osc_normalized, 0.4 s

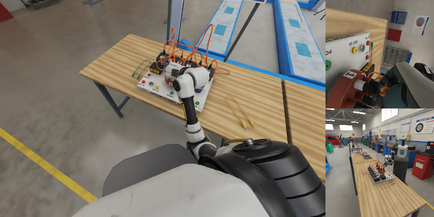R 536 -256 154, 71 -44 -55, 51 86 -3, 2, tips 15 36 123, 16 60 125, 7 44 68, -10 40 61, -21 39 55. Base. Head -19 55. Camera 95 -26 577, 48 -19 -86, -33 -94 2

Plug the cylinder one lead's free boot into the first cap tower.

[-0.007, 0.004, -0.001, 0.001, -0.008, 0.004, 0.62, -0.001, -0.013, 0.004, -0.004, 0.013, 0.003, 0.000, 0.000, 0.010, -0.004, 0.005, 0.019, -0.002, 0.008, 0.017, 0.000, 0.000, 0.000, 0.000, 0.000]
